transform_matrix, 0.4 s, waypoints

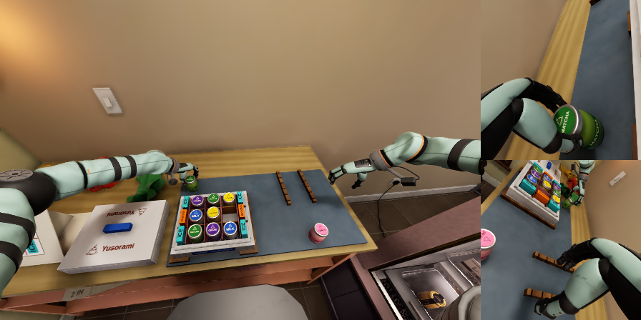R 411 -408 200, 0 0 -100, 42 91 0, 57, tips 13 4 105, 18 74 105, 4 74 106. L 586 162 83, 0 1 -100, -72 69 0, 43, tips 13 -11 104, 18 -66 106, 3 -67 105. Base. Camera 101 -10 646, 72 -8 -69, -10 -99 0
right matrix: -0.906 0.423 0.001 0.411 0.423 0.906 0.003 -0.408 0.001 0.003 -1.000 0.200; gripper: 0.057; thumb: 0.013 0.004 0.105; index: 0.018 0.074 0.105; middle: 0.004 0.074 0.106
left matrix: -0.690 -0.724 0.001 0.586 -0.724 0.690 0.007 0.162 -0.006 0.004 -1.000 0.083; gripper: 0.043; thumb: 0.013 -0.011 0.104; index: 0.018 -0.066 0.106; middle: 0.003 -0.067 0.105
base: 0.000 0.000 0.000

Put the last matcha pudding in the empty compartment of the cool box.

right matrix: -0.906 0.423 0.000 0.411 0.423 0.906 0.003 -0.407 0.001 0.003 -1.000 0.200; thumb: 0.013 0.005 0.105
left matrix: -0.690 -0.724 0.001 0.585 -0.724 0.690 0.007 0.162 -0.005 0.004 -1.000 0.106; gripper: 0.027; thumb: 0.014 -0.035 0.099; index: 0.017 -0.051 0.102; middle: 0.003 -0.058 0.103
